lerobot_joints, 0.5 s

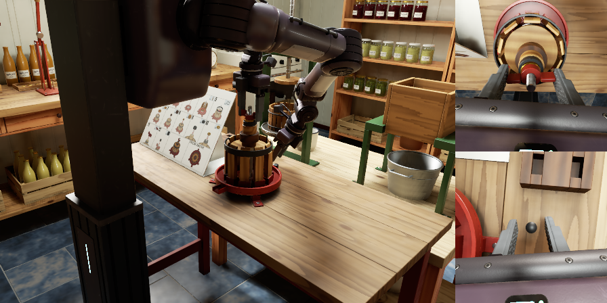R joints 76 23 -112 69 -41 18 45, 530 -32 48, -5 47 -88, 100 10 0, 38. L joints 122 -2 -117 110 -54 21 14, 351 -57 241, 0 0 -100, -14 -99 0, 63. Torso joints 822. Base. Camera -487 -757 564, 67 64 -38, 69 -73 1
{"right_j1.pos": 76.3, "right_j2.pos": 22.6, "right_j3.pos": -111.9, "right_j4.pos": 68.7, "right_j5.pos": -40.8, "right_j6.pos": 17.7, "right_j7.pos": 45.0, "right_grip.pos": 35, "left_j1.pos": 122.0, "left_j2.pos": -2.2, "left_j3.pos": -116.7, "left_j4.pos": 110.1, "left_j5.pos": -53.5, "left_j6.pos": 20.5, "left_j7.pos": 13.6, "left_grip.pos": 57, "t1.pos": 822.2, "forward.pos": 0.0, "left.pos": 0.0, "turn_left.pos": 0.0}

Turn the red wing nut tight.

{"right_j1.pos": 76.2, "right_j2.pos": 22.5, "right_j3.pos": -111.9, "right_j4.pos": 68.6, "right_j5.pos": -40.8, "right_j6.pos": 17.8, "right_j7.pos": 45.0, "right_grip.pos": 35, "left_j1.pos": 121.4, "left_j2.pos": -1.7, "left_j3.pos": -116.3, "left_j4.pos": 110.1, "left_j5.pos": -54.2, "left_j6.pos": 20.4, "left_j7.pos": 18.5, "left_grip.pos": 68, "t1.pos": 822.4, "forward.pos": -0.2, "left.pos": 0.1, "turn_left.pos": 0.0}
